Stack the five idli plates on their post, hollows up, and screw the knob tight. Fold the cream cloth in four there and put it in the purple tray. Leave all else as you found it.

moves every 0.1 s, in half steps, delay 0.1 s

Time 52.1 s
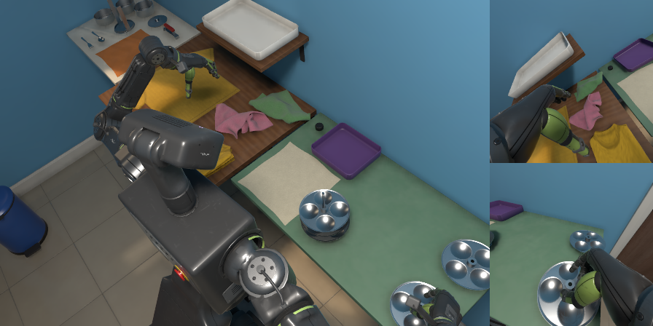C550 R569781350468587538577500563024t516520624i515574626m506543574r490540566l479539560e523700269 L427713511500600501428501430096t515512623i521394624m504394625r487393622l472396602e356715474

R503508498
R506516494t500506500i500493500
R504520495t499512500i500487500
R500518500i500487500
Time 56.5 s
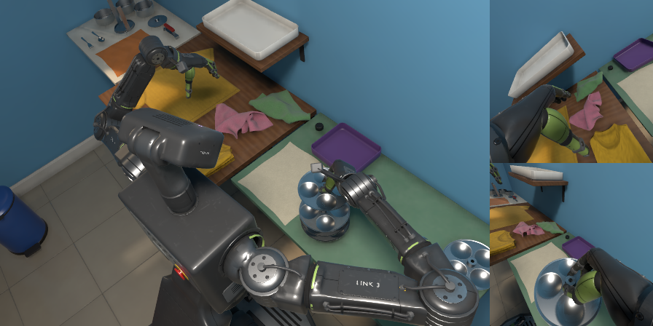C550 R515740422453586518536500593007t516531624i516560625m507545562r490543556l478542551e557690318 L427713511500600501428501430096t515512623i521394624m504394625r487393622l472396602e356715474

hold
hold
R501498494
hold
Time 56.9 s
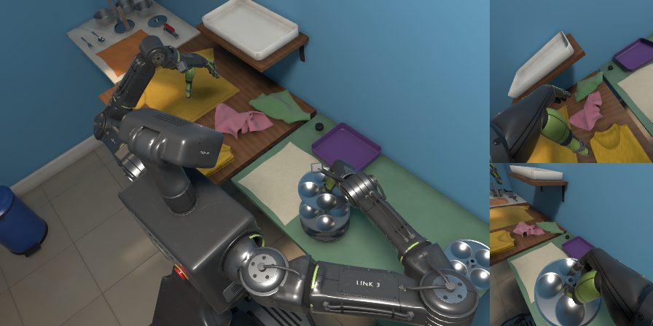C550 R515740422453586518536500593007t516531624i516560625m507545562r490543556l478542551e557690318 L427713512500600500428501430096t515512623i521394624m504394625r487393622l472396602e356715474

hold
hold
hold
R494500499
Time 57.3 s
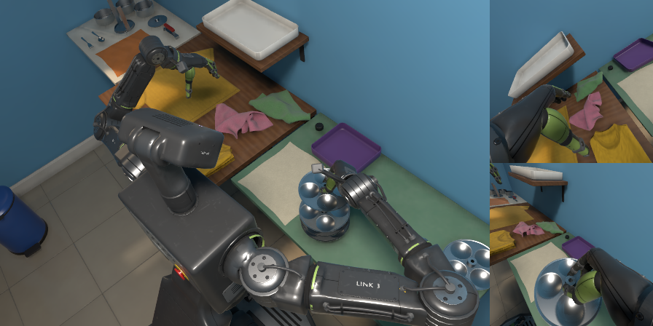C550 R515740421453586518536500593007t516531624i516560625m507545562r490543556l478542551e557690318 L427714512500600500428501430096t515512623i521394624m504394625r487393622l472396602e356715474

R490500499
R491502501
R494506499
R499508498
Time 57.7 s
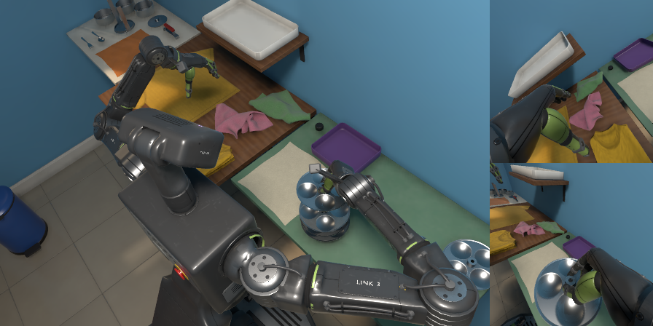C550 R514741422453586518536500593007t516531624i516560625m507545562r490543556l478542551e558691319 L427713512500600501428501430096t515512623i521394624m504394625r487393622l472396602e356715474

R501510497
R501510497
R501508497
R501508497
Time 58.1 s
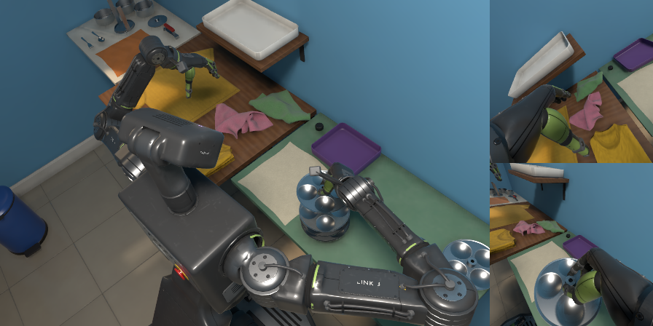C550 R514744422453586518536500593007t516531624i516560625m507545562r490543556l478542551e558692319 L427713512500600501428501430096t515512623i521394624m504394625r487393622l472396602e356715474

R500510496
R500506496
R501502497500500500500
hold
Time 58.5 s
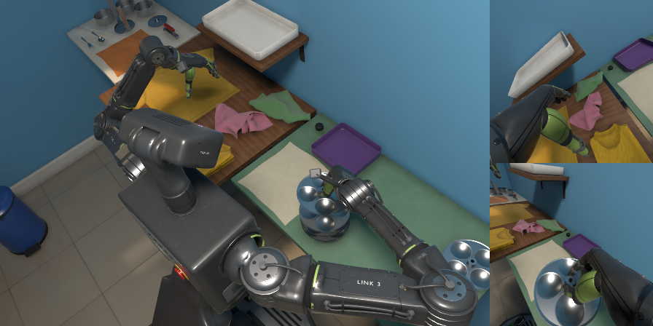C550 R514745422453586518536500593007t516531624i516560625m507545562r490543556l478542551e558693319 L427713512500600501428501430096t515512623i521394624m504394625r487393622l472396602e356715474

R499498498
hold
R499504498
R501520497t501515496
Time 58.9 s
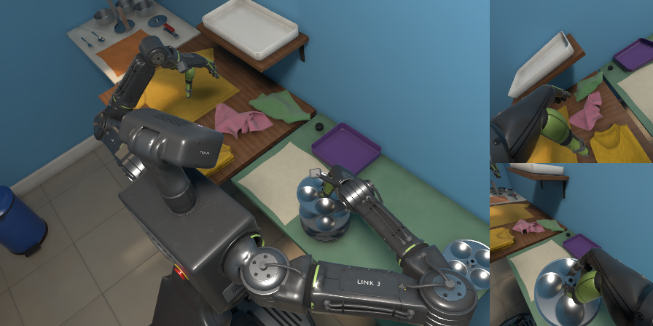C550 R514746422453587518536500593007t516531624i516560625m507545562r490543556l478542551e558693320 L427713512500600500428501430096t515512623i521394624m504394625r487393622l472396602e356715474

R501538497e502512506
R501552497
R501554497
R500544496
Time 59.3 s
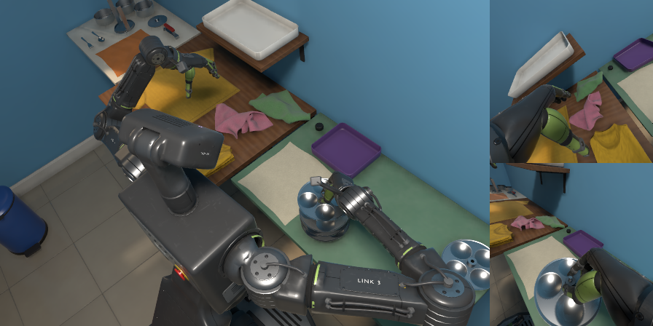C550 R514757422453587518535500593007t516530624i516559625m507545562r490543556l478542551e558698321 L427713512500600500428501430096t515512623i521394624m504394625r487393622l472396602e356715474

R501528497t500509498i501492498
R501512497t500501500i500499500
Rt500498500i500502500
Rt500496500i499504500
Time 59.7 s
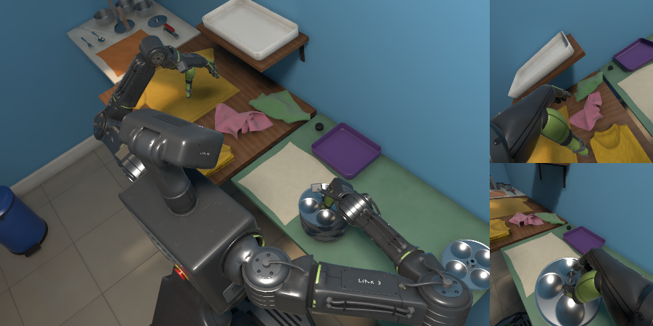C550 R514761422453586518536500593009t515528624i515561625m507545562r490543556l478542551e558700322 L427713512500600501428501430096t515512623i521394624m504394625r487393622l472396602e356715474

Rt500491500i499511500m500500502r500499502l500499501
Rt500490500i500513500m500499505r500499504l500498504
Rt500494500i500509500m500497506l501497504
Rt500498500m500498508r500499506l501499505
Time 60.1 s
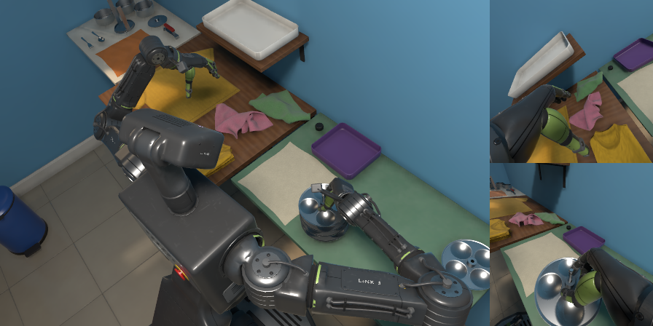C550 R514761422453587518536500593024t515519624i515573625m507544567r490541559l478540554e558700322 L427713512500600500428501430096t515512623i521394624m504394625r487393622l472396602e356715474

Rm500500506
R498498497m500501505r500500504l500500502
Rr500500502l500500502
Rr500500502
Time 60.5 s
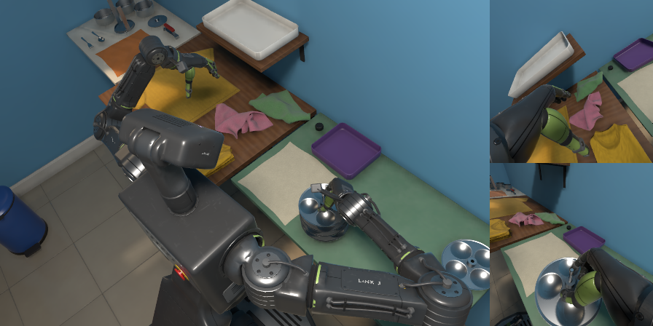C550 R514761422453587518536500593024t515519624i515574625m507543574r490541564l478539558e558700322 L427713512500600500428501430096t515512623i521394624m504394625r487393622l472396602e356715474

Rl501500502
hold
R501496497r500500501
R508480495
R521460489
R536448482500502500500
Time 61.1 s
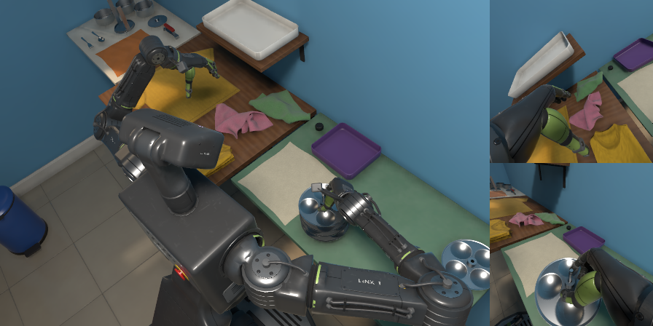C550 R515758421453587518536500593024t515519624i515574625m507543574r490541566l479539559e558697319 L427713512500600500428501430096t515512623i521394624m504394625r487393622l472396602e356715474

R549450476500504500500
R565472468500508500500
R580498462500510500500e481492443
R585516458501512502500e481498448 Le503500501
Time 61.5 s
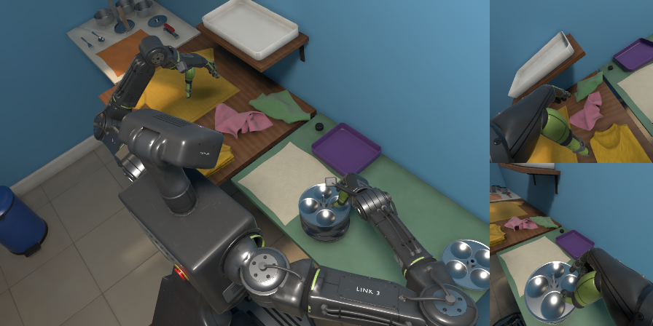C550 R527750416454587520540500592024t515519624i515574625m507543574r490541566l479539559e554693308 L427713512501600500428501430096t515512623i521394624m504394625r487393622l472396602e356715474

R587524457501514502500
R588526459500516500500
R588522459499516498500
R587524457499514498500
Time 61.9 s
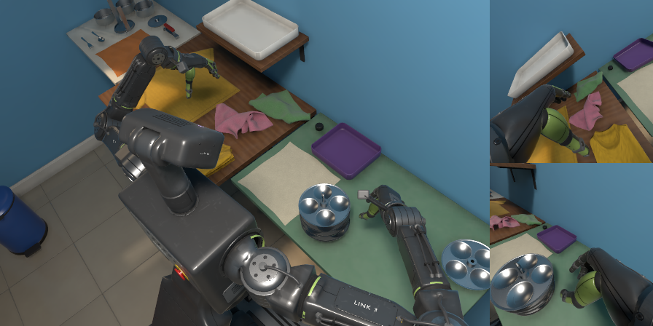C550 R547756407456586525550500587024t515519624i515574625m507543574r490541566l479539559e550694299 L427713511500600501428501430096t515512623i521394624m504394625r487393622l472396602e356716474

R587524457500514500500
R588524459500516500500
R588524459500516500500
R587526457500514500500
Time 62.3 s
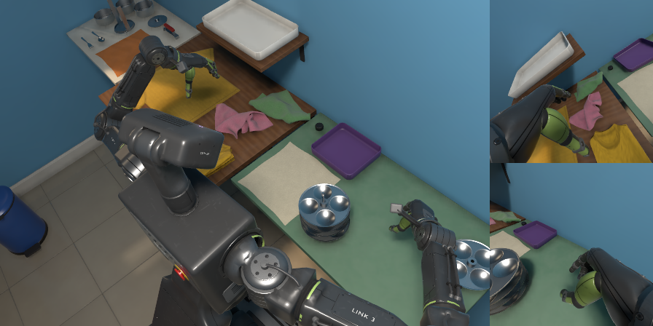C550 R567761398459586530559501580024t515519624i515574625m507543574r490541566l479539559e548696295 L427713511500600501428501430096t515512623i521394624m504394625r487393622l472396602e356715474

R588524459499514498500
R588524459499516498500
R588524459502516499500
R588524459502516499500e506510513
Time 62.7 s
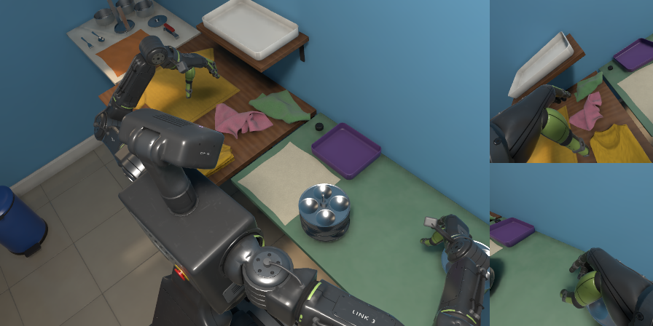C550 R586767389463586534568501573024t515519624i515574625m507543574r490541566l479539559e549699296 L427713511500600501428501430096t515512623i521394624m504394625r487393622l472396602e356716474

R586524460499516498500e510508520
R580530462499514498500e510514524
R570538465500512500500
R547542477500508500500
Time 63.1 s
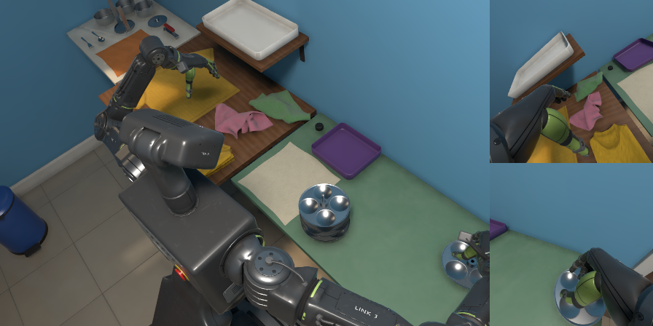C550 R605774381467586538576501565024t515519624i515574625m507543574r490541566l479539559e551703302 L427713511500600501428501430096t515512623i521394624m504394625r487393622l472396602e356715474

R521542489499504498500
R505526497
R499508498
hold
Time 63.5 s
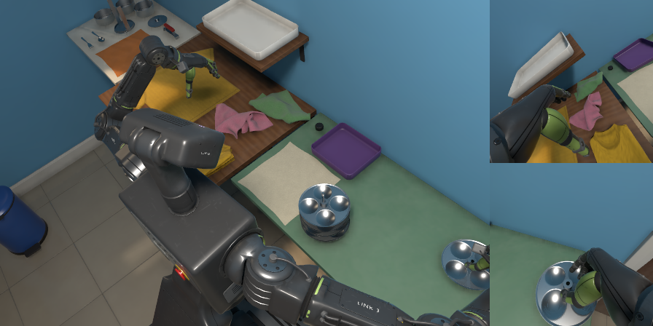C550 R610781379468586538577501563024t515519624i515574625m507543574r490541566l479539559e552707305 L427713511500600501428501430096t515512623i521394624m504394625r487393622l472396602e356716474

hold
hold
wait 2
R498496501
hold
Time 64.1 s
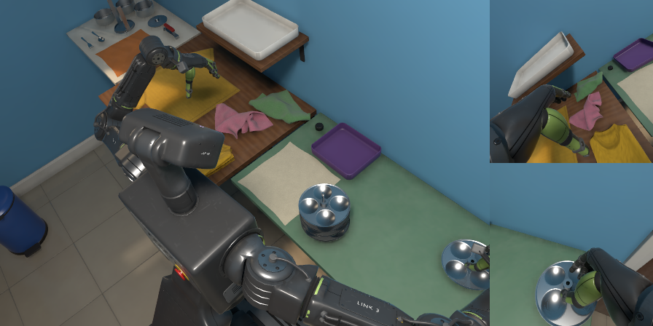C550 R610781379468587538577501563024t515519624i515574625m507543574r490541566l479539559e552706305 L427713511500600501428501430096t515512623i521394624m504394625r487393622l472396602e356716474

R500498500
hold
hold
R501508497e499514503
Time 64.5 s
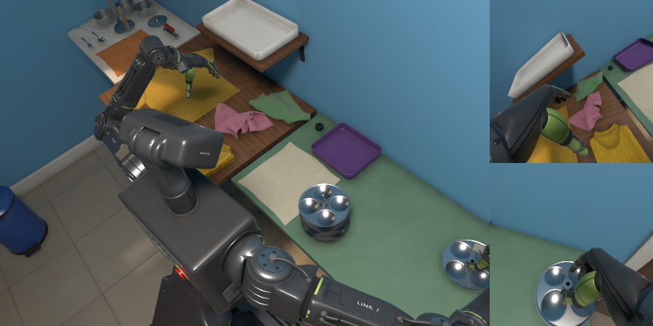C550 R610781379468587538578501563024t515519624i515574625m507543574r490541566l479539559e552707305 L427713511500600501428501430096t515512623i521394624m504394625r487393622l472396602e356716474

R502516496t500506500i500494500e498522504
R501520497t500512500i500488500
R501518497t500512500i501488500
R499512498t500511500i500494500
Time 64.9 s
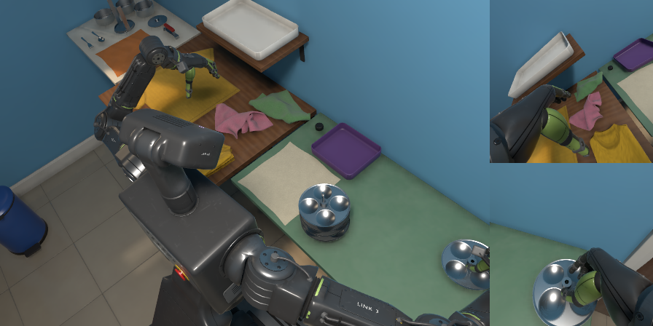C550 R610785379468587538577501563013t515527625i515566626m507543574r490541566l479539559e552711306 L427713511500600501428501430096t515512623i521394624m504394625r487393622l472396602e356715475

R500506500t500497500i501494500
Rt500504498i501493498r500500499
Rt501511496i502487495m500500497r500500497l500500498
Rt501519494i502485494
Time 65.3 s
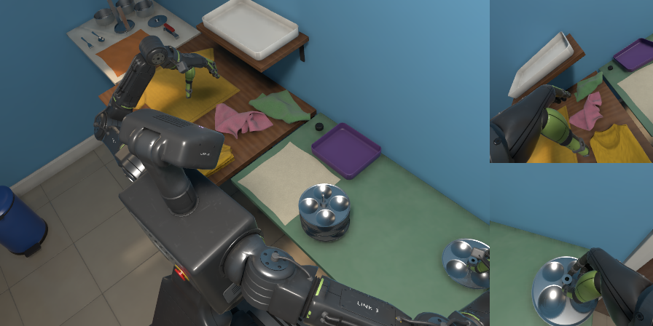C550 R610787379468587538578501563009t515528624i516561626m507543574r490541566l479539559e552711307 L427713511500600501428501430096t515512623i521394624m504394625r487393622l472396602e356715475

Rm500500497r500500497l501500497
Rt502518495m500500497r500500497
Rt502517495m500500497l501501498
R499498498m500500497r500500497l500500498
